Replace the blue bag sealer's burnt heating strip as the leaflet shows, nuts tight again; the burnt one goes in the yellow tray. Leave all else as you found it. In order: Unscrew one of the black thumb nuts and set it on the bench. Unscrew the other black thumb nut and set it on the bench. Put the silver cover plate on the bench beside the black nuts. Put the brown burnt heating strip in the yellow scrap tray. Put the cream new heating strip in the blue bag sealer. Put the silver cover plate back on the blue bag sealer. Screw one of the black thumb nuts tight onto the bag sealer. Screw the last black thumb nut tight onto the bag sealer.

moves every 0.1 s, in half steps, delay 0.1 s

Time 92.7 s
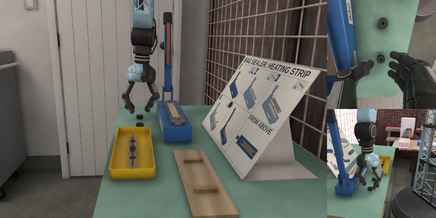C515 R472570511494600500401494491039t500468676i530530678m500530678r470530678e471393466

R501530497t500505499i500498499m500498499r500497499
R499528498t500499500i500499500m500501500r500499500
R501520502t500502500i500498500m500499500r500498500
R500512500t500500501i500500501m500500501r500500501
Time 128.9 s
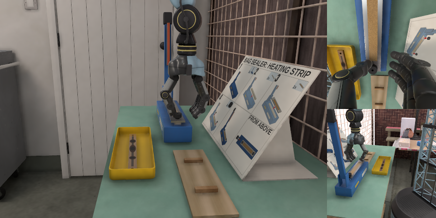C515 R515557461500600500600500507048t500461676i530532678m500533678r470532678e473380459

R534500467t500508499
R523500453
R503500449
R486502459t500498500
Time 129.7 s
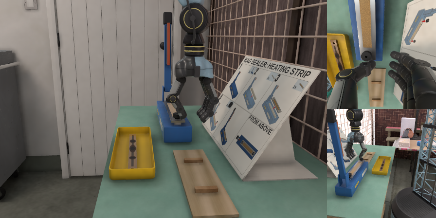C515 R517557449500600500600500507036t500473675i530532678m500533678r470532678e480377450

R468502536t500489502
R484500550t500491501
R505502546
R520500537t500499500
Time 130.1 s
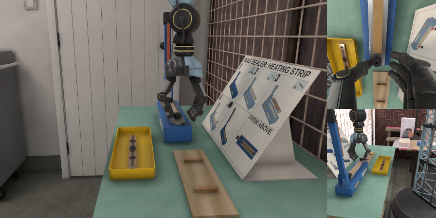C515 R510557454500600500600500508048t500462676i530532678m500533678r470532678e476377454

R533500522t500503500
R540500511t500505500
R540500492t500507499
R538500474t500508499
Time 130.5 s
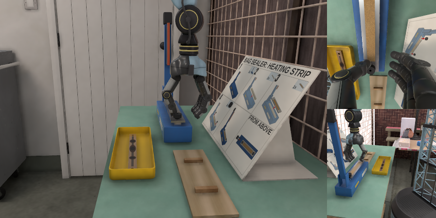C515 R516557460500600500600500507051t500458677i530532678m500533678r470532678e473380459

R526500458t500508499
R511500446t500506499
R492500449
R473502465t500498500
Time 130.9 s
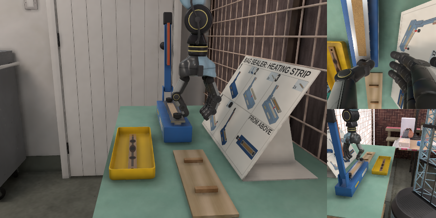C515 R521557455500600500600500506039t500470675i530532678m500533678r470532678e477381455

R463502483t500497501
R456500494t500494501
R456500513t500491502
R462500530t500490502
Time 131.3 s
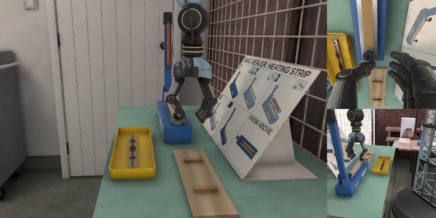C515 R516557449501600500600499507036t500473674i530532678m500533678r470532678e480377450

R477502547t500490502
R497502551500500500500t500495501
R515502540e470516542
R528500530t500501500
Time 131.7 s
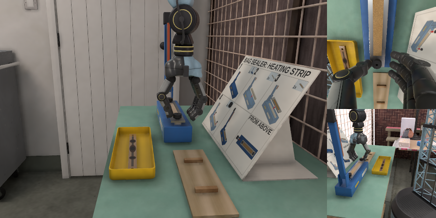C515 R511558456500600500600500508048t500461676i530532678m500533678r470532678e475378455

R537500515
R541500498t500504500
R540500480t500506499
R531500462t500508499
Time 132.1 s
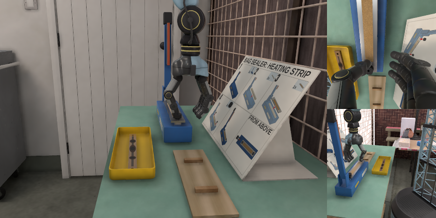C515 R518558461500600500600500507050t500459677i530532678m500533678r470532678e473381459

R515500448t500507499
R497500441
R478500460
R465502474t500497501
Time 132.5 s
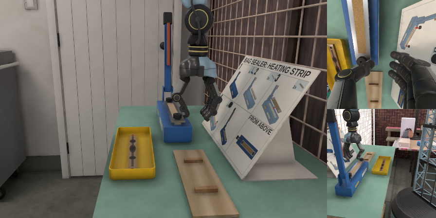C515 R521557451500600500600500507040t500469675i530532678m500533678r470532678e479379452

R460502492t500495501
R455502507t500493501
R461500524t500491501
R469502541t500490501
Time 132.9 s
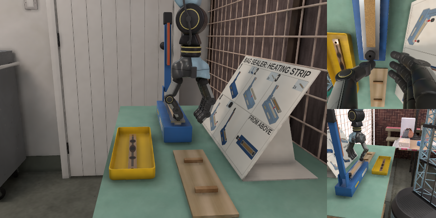C515 R513558449500600500600500508040t500470675i530532678m500533678r470532678e479377450

R484502536t500494501
hold
Rt500501500
Rt500503500
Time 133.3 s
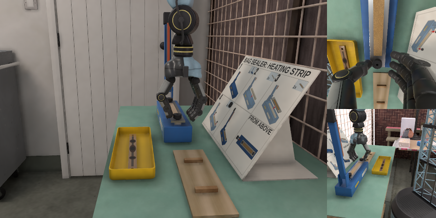C515 R510558455500600500600500508048t500461676i530532678m500533678r470532678e476377454

Rt500504500
hold
R501498502t500503499
R505498516t500504499
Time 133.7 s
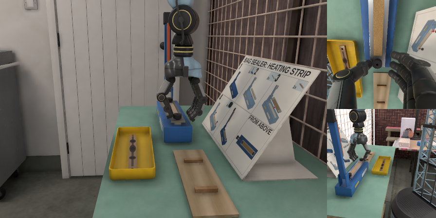C515 R510558454500600500600500508046t500463676i530532678m500533678r470532678e476377454

R510500531
R523500533e475516536
R535500523t500505499
R542500507
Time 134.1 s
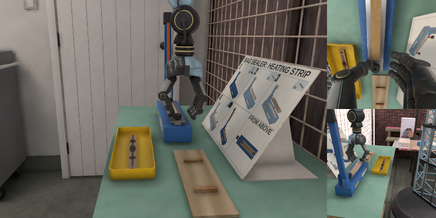C515 R512558459500600500600500508046t500463676i530532678m500533678r470532678e473379458

R543502490t500505499
R537500472t500505499
R524500459
R505500455
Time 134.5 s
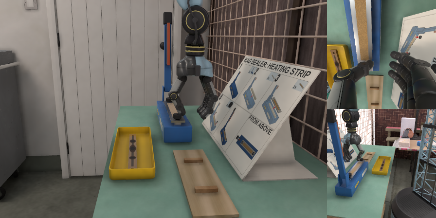C515 R520558459500600500600500507041t500468675i530532678m500533678r470532678e474382459

R491500459t500499501
R477500467t500498501
R465502477t500496501
R458502493t500495501
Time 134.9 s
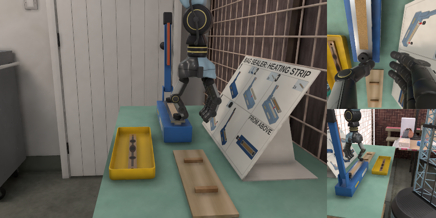C515 R519558450500600500600500508038t500471675i530532678m500533678r470532678e480379451

R456502508t500493501
R463500528t500492502
R472500538t500495501i500498500m500498500r500499500
R474502530500502493500t500498501
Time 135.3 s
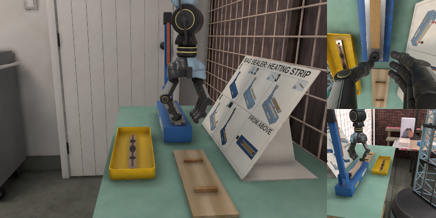C515 R512558450500600500600500508043t500466676i530532678m500533678r470532678e479377451

R474500511502500487500m500499500
R483496496501494490500t500501500i500496500m500496500r500495500
R494496494501484497500t500503499i500499500m500499500r500499500
R498500501500452500500t500507498i500497499m500497499r500498499
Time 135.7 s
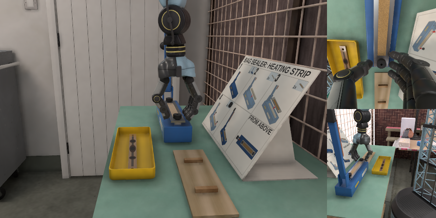C515 R507557454506600501599494509043t500464677i530530678m500531678r470530678e479375449

R500500500500420500500t500504499i500498500m500498500r500498500
R501498494500404500500t500505500m500497500
R502500496501402502500t500501500m500500501r500500501
R500500500501402502500t500505499i500497499m500498499r500498499
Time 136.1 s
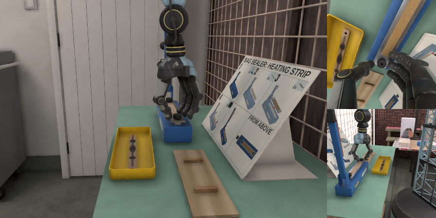C515 R507557454506600503583494555035t500469675i530527678m500528678r470528678e484374442

R502500499500408500500t500501500i500497500m500498500r500498500
R502500496500436500500t500504500i500495500m500495500r500495500
R500500500500470500500t500503501m500497501
R500500500500500500500i500495500m500501500r500496500
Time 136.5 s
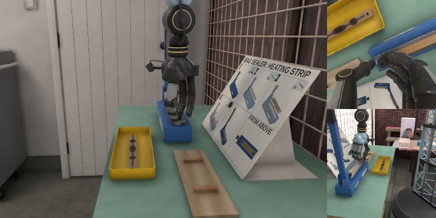C515 R507557454502600506535494594031t500471675i530524678m500526678r470526678e488374436

R500500500500522500500t500504500r500495500
R497500499500556500500t500505500
R498500501500586500500t500501500i500499500m500499500r500501500
R499500503500600500500t500505498i500498499m500496499r500499499
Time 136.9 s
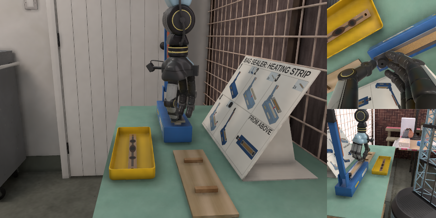C515 R507557454503600505549494587027t500476676i530520678m500526678r470520678e487374437

R499500503500602500500t500508497i500495499m500493499r500497499
R499500503500602500500t500511496i500494498m500493498r500494498
R499498503500602500500m500494499e457504557
R500498504500602500500m500493498r500497499
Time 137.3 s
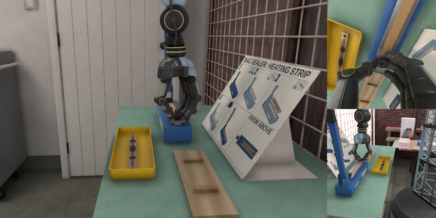C515 R507558454506600502597494523023t500478675i530515676m500524678r470517677e480375447

R501498506499600498500
R503498505499592498500r500499500
R503498505499586498500i500499500m500492498e428526585
R505500504500582500500
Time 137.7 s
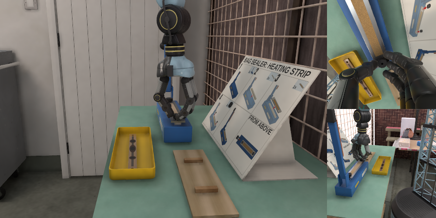C515 R506558454505600498592494462023t500479675i530514676m500525678r470515676e471377459

R506500506500580500500e436532568
R503500501500574500500e445530555
R504500500499550498500
Rt500508498m500491498
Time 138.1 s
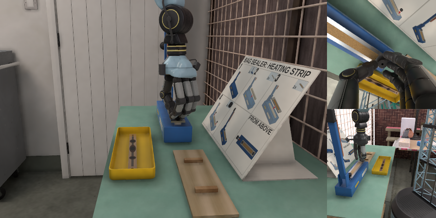C515 R507557455503600496557495418022t500480674i530513676m500525678r470515676e458383472

hold
hold
R501502497500502500500t500504499m500495499
Rt500501500m500499500
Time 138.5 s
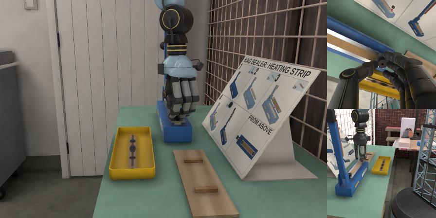C515 R507557455503600495549494413022t500480675i530513676m500525678r470515676e456384474

Rt500499500i500501500m500501500r500501500
R503498498498498501500t500501500i500499500m500499500r500499500
R503488498t500500499i500501500m500500499r500501500
R500474500
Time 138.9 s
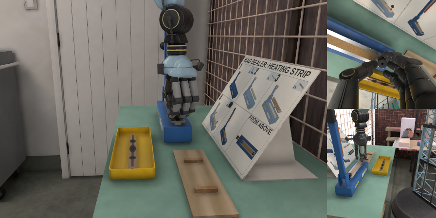C515 R507557454503600495548494412025t500478675i530513676m500526679r470515676e456384475

R493448500500498500500t500497499i500504500m500504500r500504500
R479430501t500492500i500512501m500507500r500511501
R454430502503498501500t500488501i500517502m500510500r500515502
R429442504t500486501i500518502m500511500r500517502
